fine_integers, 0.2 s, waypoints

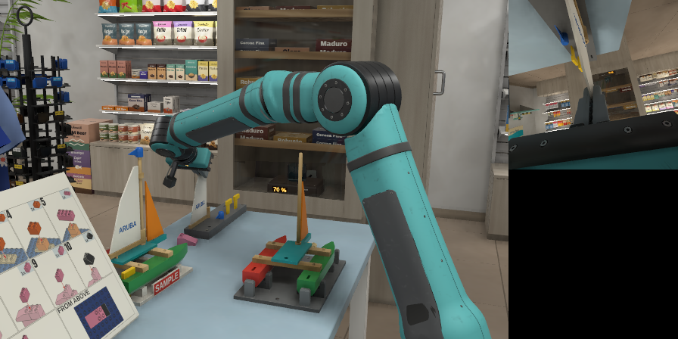R 684 -640 917, -13 -81 -57, 99 -15 0, 2. Base. Camera 264 816 1258, 18 -96 -21, -98 -19 1
68366,-63966,91651,17819,15329,-9369,211,0,0,0

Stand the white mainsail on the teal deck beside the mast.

68366,-63966,92051,17868,15342,-9286,41,51,86,1
